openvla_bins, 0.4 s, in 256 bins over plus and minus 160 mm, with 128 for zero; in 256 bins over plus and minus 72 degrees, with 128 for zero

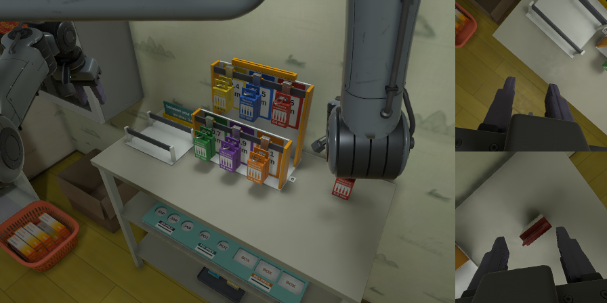R 349 34 904, 28 64 72, 48 56 -68, 62. L -361 -144 837, 2 49 87, 100 0 -2, 40. Base. Camera 753, -1 -76 -65

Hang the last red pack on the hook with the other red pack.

129 134 121 126 93 101 169 128 128 128 128 128 128 109 128 128 128
